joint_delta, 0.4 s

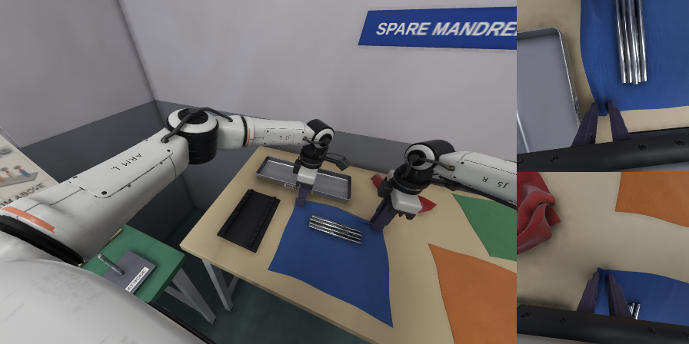R joints 92 22 -106 64 -82 78 -51, 580 -168 863, 1 -1 -100, -100 -3 -1, 19. L joints 91 8 -104 56 -82 79 -41, 578 68 863, 0 0 -100, -100 -4 0, 22. Torso joints 352. Base. Head 25 40. Camera 146 36 1331, 70 32 -64, 42 -91 0

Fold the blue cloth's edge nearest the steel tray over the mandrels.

R498502498505500501502492 L498507499516499495509489 B500500500
